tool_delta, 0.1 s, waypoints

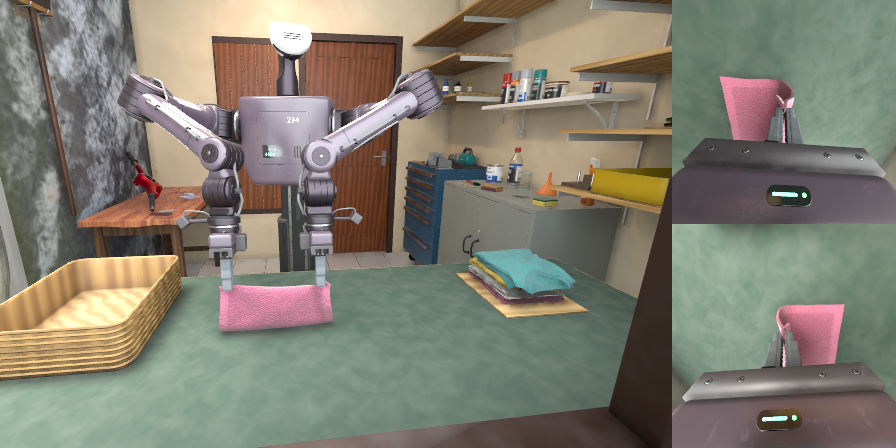R -241 336 703, 2 99 -14, -13 15 98, 4. L -35 339 732, 2 99 -14, 14 -14 -98, 3. Base. Camera 453, 0 27 96, 100 0 0

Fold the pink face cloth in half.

R501527512500500500497 L499476508500500500497 B500499500
